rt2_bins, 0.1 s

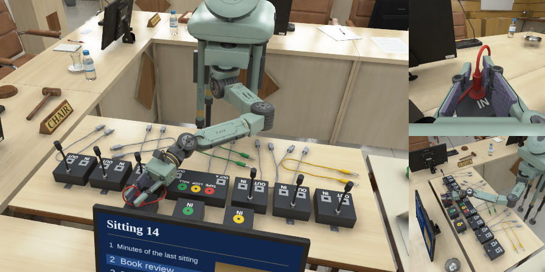R 1019 -154 97, 90 -41 -16, -41 -91 0, 21. Base. Camera 1645 162 827, -79 -14 -60, -19 98 1

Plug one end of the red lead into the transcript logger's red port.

0 129 128 128 128 128 128 210 128 128 128
